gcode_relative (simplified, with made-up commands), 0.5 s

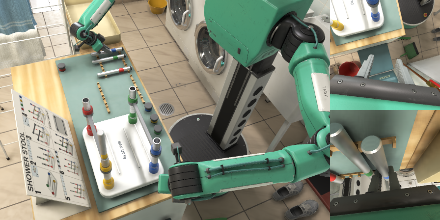R 423 -518 882, -64 8 -76, -12 -99 0, 16. L 642 361 1098, -19 -26 -95, -81 58 0, 50. Base. Camera 921 592 1906, -40 -48 -78, -82 56 8

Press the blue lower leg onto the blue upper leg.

T1 G91 G1 X-0.3 Y70.4 Z71.2 A-1.4 B-12.0 C9.6 S0.1
T2 G91 G1 X-0.1 Y0.5 Z-0.1
